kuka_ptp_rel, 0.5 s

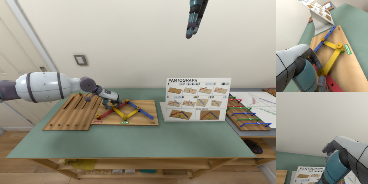R joints 137 29 -73 101 77 -105 74, 689 -14 528, 0 0 -100, 99 -11 0, 119, tips 21 -14 152, 30 130 154, 6 130 155. L joints 110 83 -102 117 98 -40 -26, 577 360 44, -1 -1 -100, -62 79 0, 10, tips 24 -36 134, 26 -79 136, 8 -54 93. Torso joints 454. Base. Camera 209 30 571, 72 27 -63, 35 -94 0

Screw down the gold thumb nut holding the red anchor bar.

R: PTP_REL {A1 0.37, A2 -0.08, A3 0.17, A4 -0.28, A5 0.08, A6 -0.16, A7 -0.21}
L: PTP_REL {A1 3.26, A2 -6.60, A3 -1.90, A4 -9.28, A5 21.12, A6 -15.63, A7 -41.13}
L: GRIP(0.0)
L: SET_thumb({thumb_x 0.0, thumb_y -8.1, thumb_z -1.9})
L: SET_index({index_x 0.5, index_y 7.5, index_z -2.8})
L: SET_middle({middle_x 0.0, middle_y 0.7, middle_z -7.4})
SET_torso({t1 -2.9})
